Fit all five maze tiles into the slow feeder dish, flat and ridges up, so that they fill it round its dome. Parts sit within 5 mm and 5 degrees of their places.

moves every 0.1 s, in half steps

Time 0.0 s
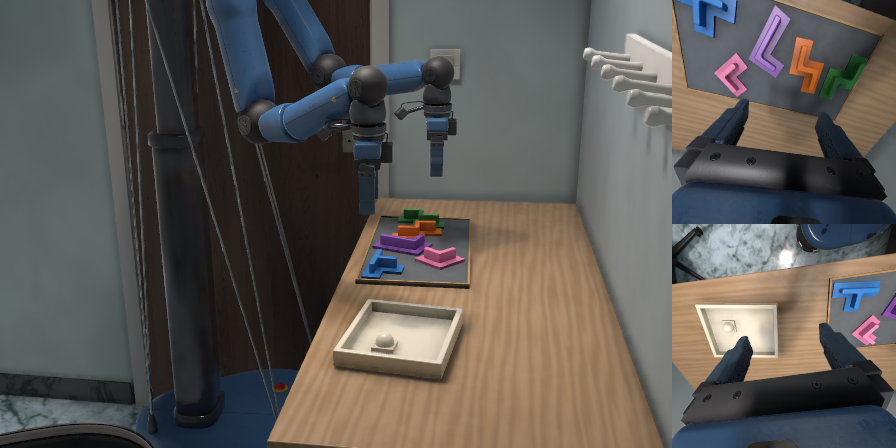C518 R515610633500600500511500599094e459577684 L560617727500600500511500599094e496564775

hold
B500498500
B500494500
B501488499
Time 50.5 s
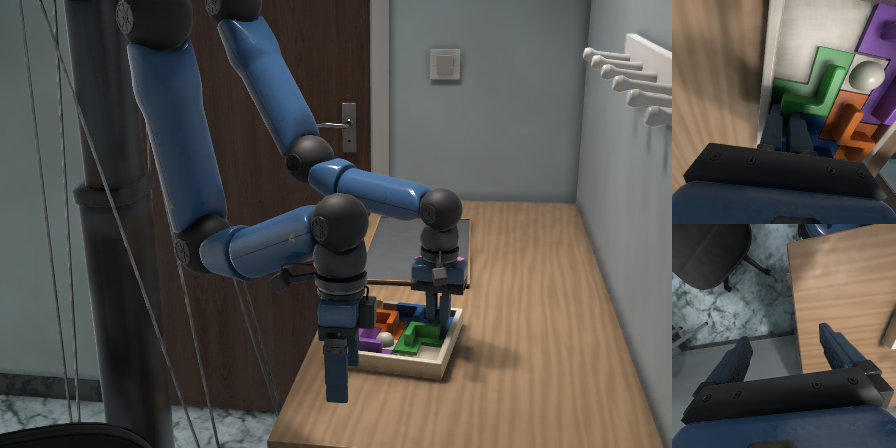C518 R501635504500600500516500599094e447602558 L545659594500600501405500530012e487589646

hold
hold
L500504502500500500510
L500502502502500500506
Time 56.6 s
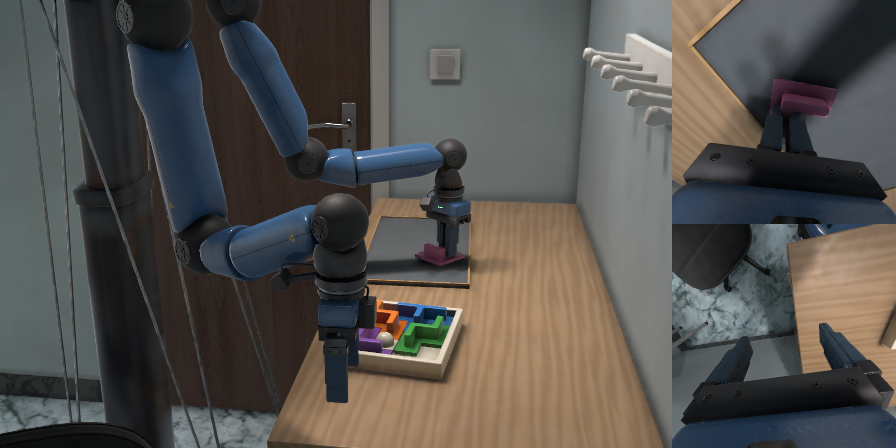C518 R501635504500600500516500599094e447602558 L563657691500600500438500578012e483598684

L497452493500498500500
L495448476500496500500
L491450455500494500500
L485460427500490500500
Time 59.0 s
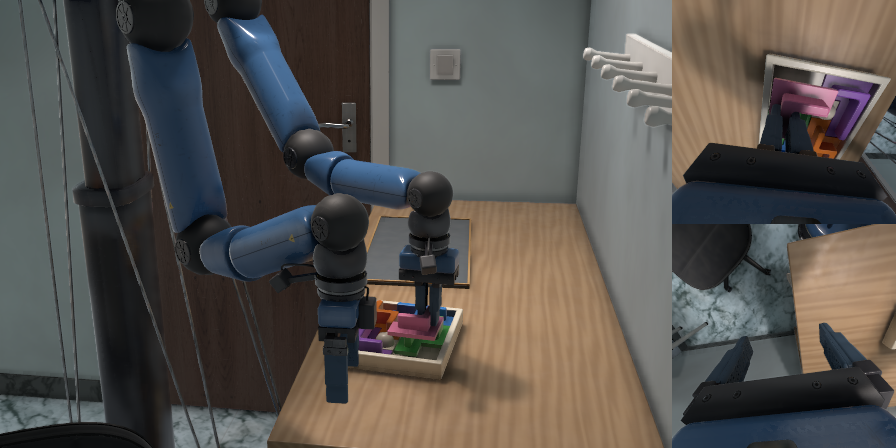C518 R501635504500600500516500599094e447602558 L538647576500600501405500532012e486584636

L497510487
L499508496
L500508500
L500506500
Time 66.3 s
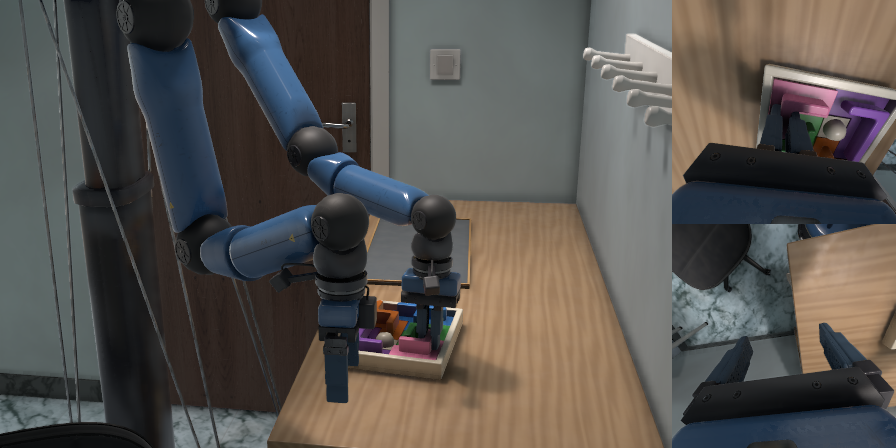C518 R501635504500600500516500599094e447602558 L539657574498600494405499530012e488583636

L500496500
L500496500
hold
hold
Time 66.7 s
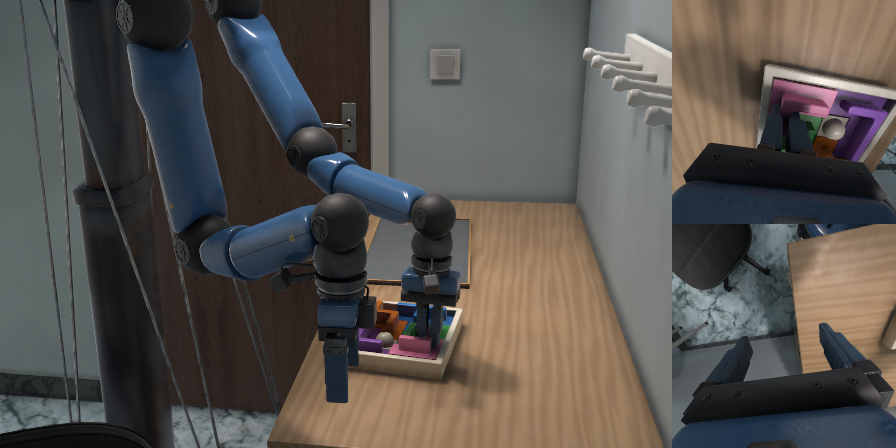C518 R501635504500600500516500599094e447602558 L539656574498600494405499530012e488583636

L500502500
L498504502
L498506502
L500508500
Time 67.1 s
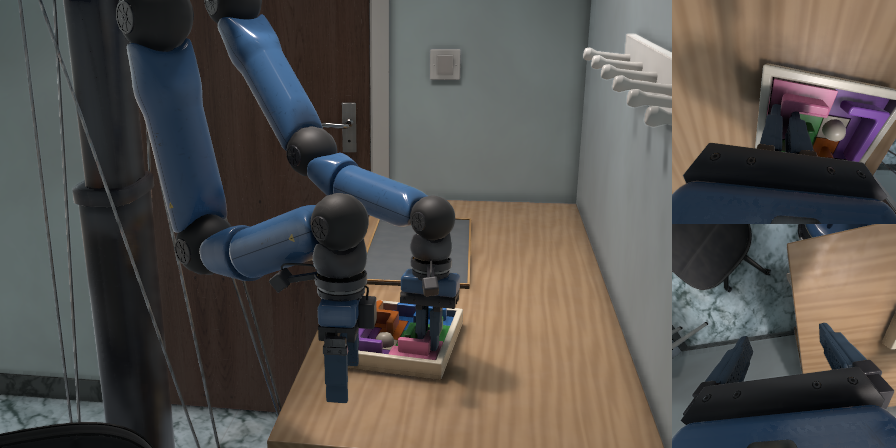C518 R501635504500600500516500599094e447602558 L538657574498600494405499530012e488583636

L500508500
L500510500
L500510500
L500508500
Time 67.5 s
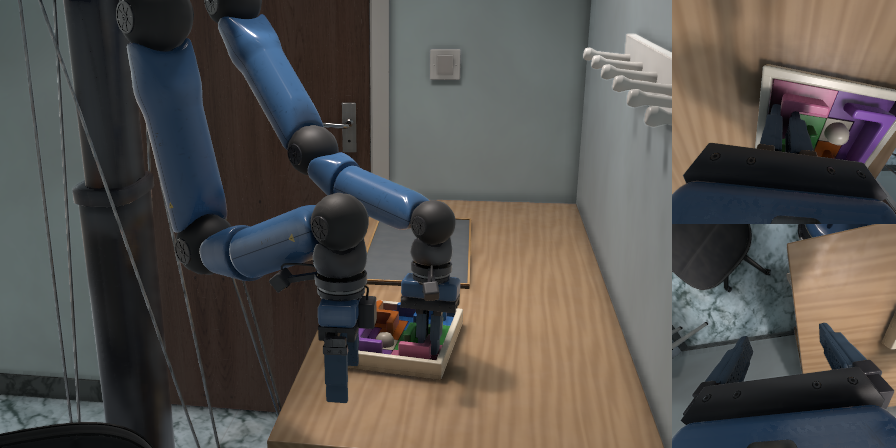C518 R500635504500600500516500599094e447602558 L539659574498600495405500530012e488582635

hold
hold
hold
L500506500498500502510
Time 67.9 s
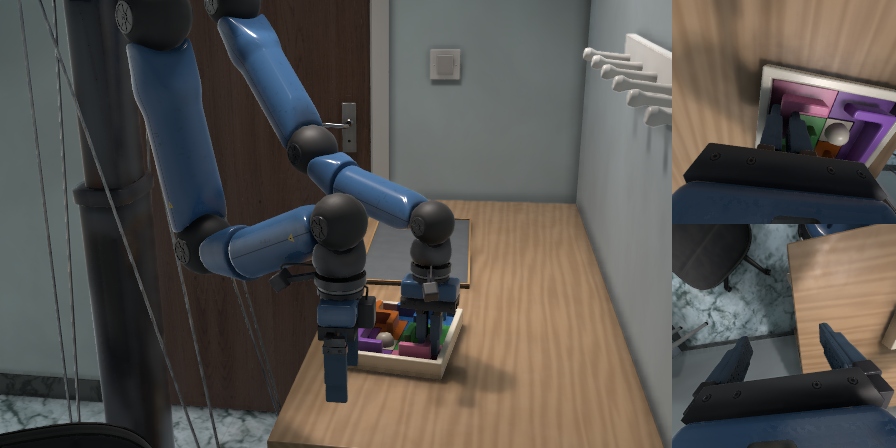C518 R500635504500600500516500599094e447602558 L539659574498600495405500530012e489582635

L498506500498500502506
hold
L500504500
hold
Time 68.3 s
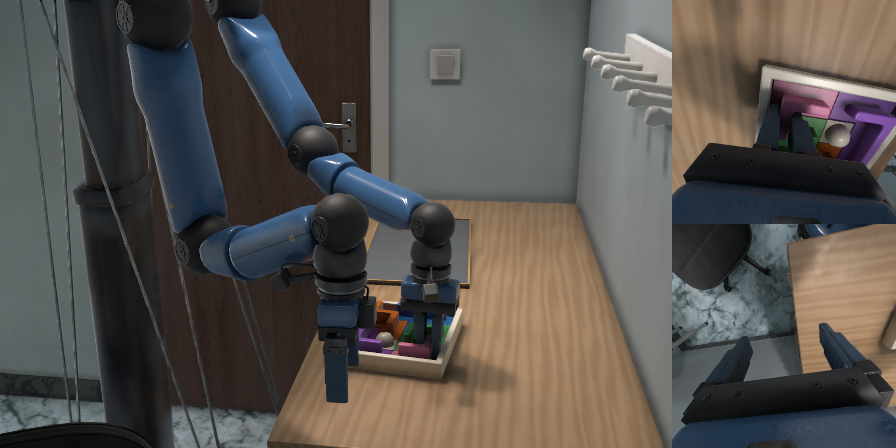C518 R501635504500600500516500599094e447602558 L538660574498600494405500530018e488582635

hold
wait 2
L500488500
L500470500
L502450500
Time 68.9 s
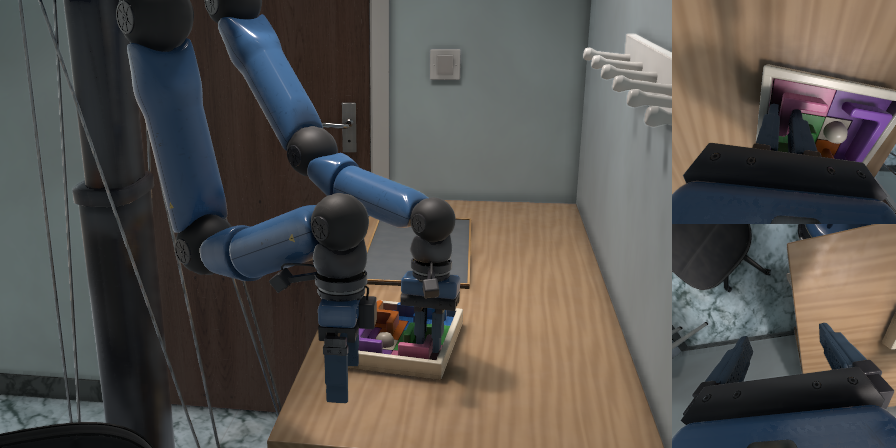C518 R501635504500600500516500599094e447602558 L539657574498600494405500530018e488583636

L505438503
L523432509
L546434514500500500540
L571446521500500500540
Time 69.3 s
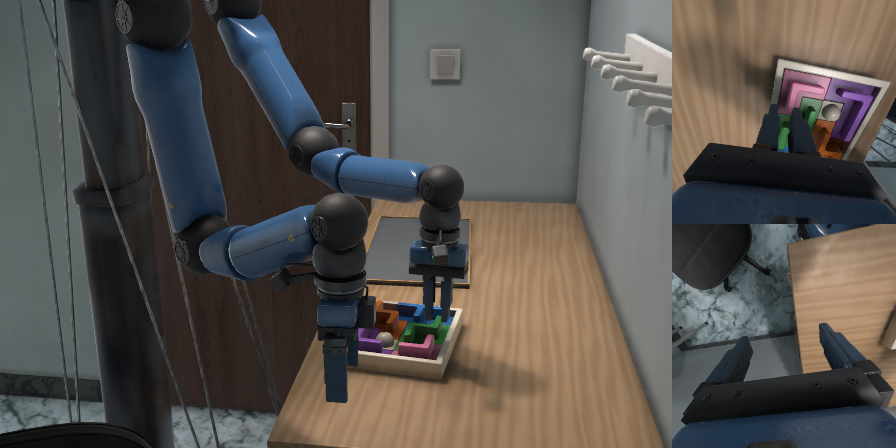C518 R500635504500600500516500599094e447602558 L544643575498600494405500530018e490582637

L587464525502500500540
L579482523502500500540
L558494517500500500540
L532498511500500500540
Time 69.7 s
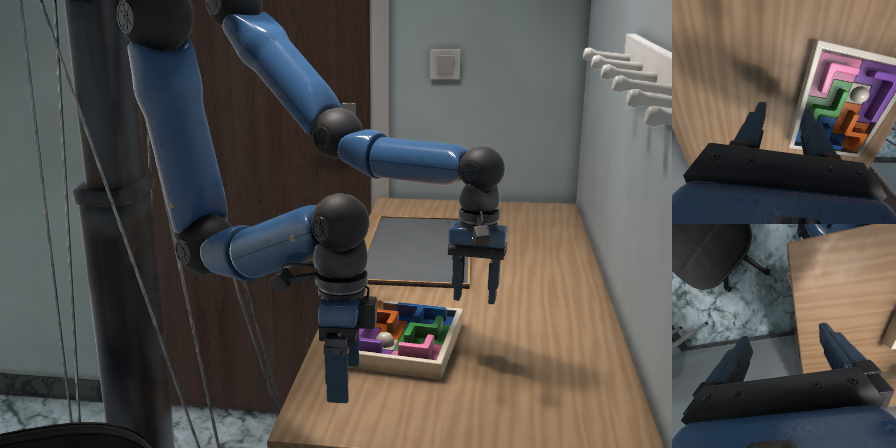C518 R501635504500600500516500599094e447602558 L560638580497600494405499530056e501573635

L515498505500500498538
hold
hold
hold
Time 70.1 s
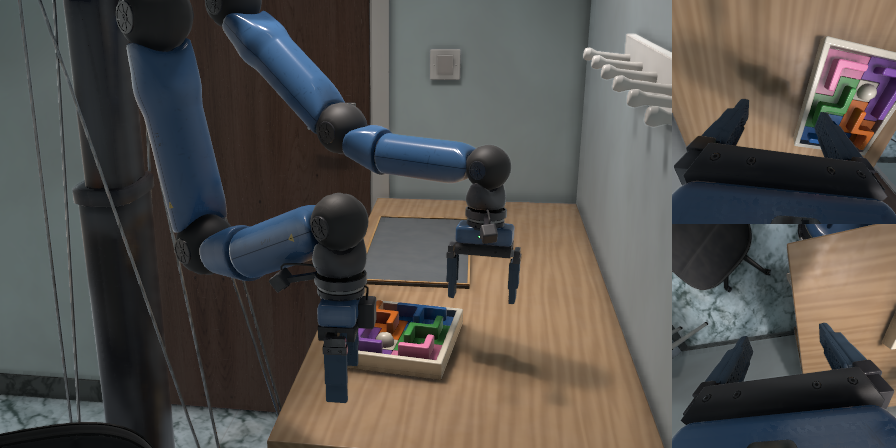C518 R500635504500600500516500599094e447602558 L562638581498600494405500530094e503571635

hold
hold
hold
hold
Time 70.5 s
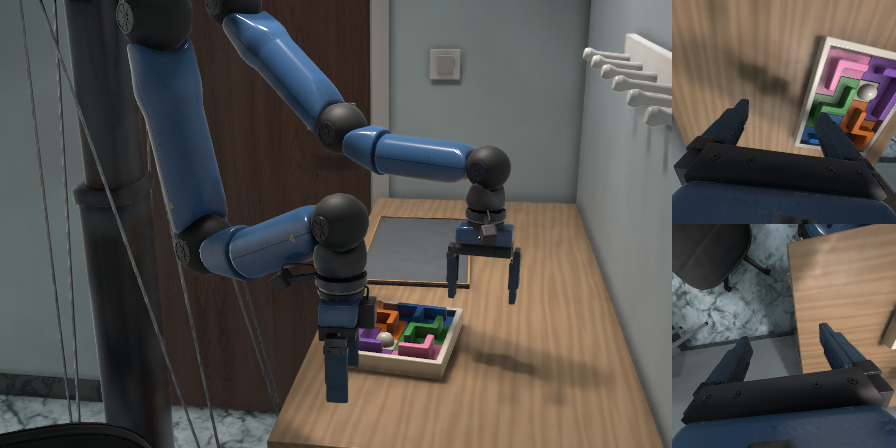C518 R501635504500600500516500599094e447602558 L562638581498600494405500530094e503572635

hold
hold
hold
hold
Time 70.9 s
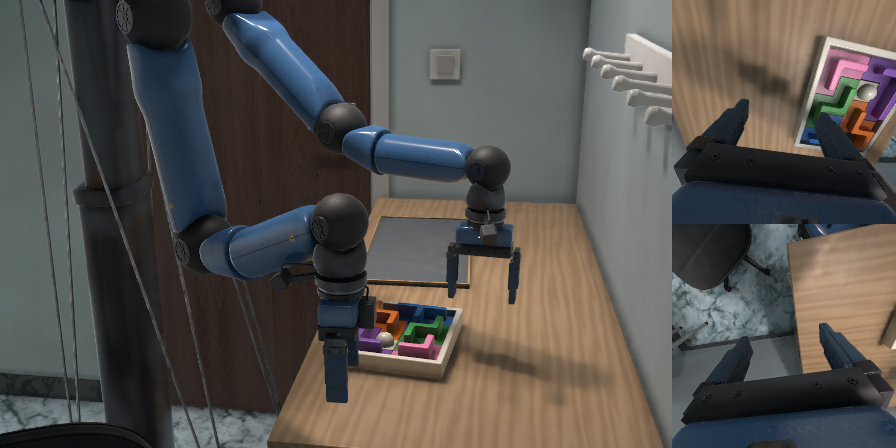C518 R501635504500600500516500599094e447602558 L562638581498600494405500530094e503572635

hold
hold
hold
hold
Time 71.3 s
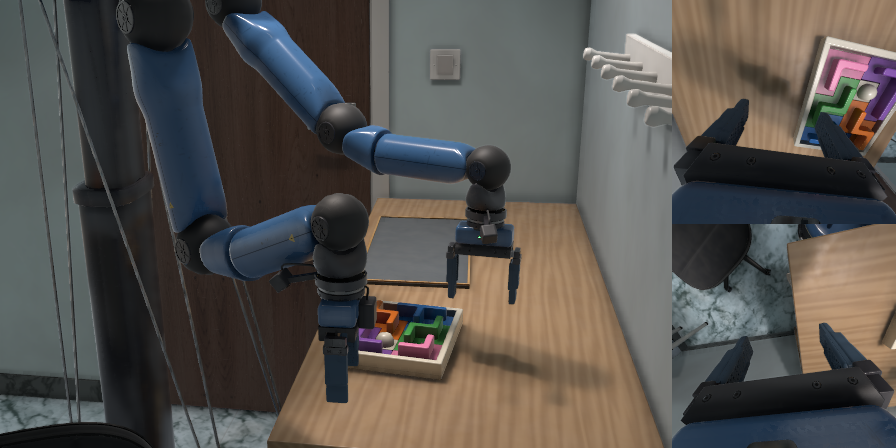C518 R501635504500600500516500599094e447602558 L562638581498600494405500530094e503572635

done
